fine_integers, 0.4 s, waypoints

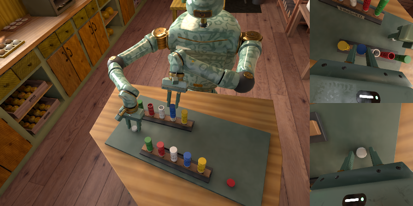R 619 -254 30, 17 -1 -98, -7 -100 0, 46. L 527 -73 143, 51 -3 -86, -6 -100 0, 28. Base. Camera 1092 89 808, -62 -27 -74, -29 95 -11
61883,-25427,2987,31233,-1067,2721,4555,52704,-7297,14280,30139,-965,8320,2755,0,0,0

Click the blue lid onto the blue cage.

61881,-25430,2997,31232,-1068,2723,4555,52785,-7239,12228,30137,-958,8317,1983,-3,-11,-1
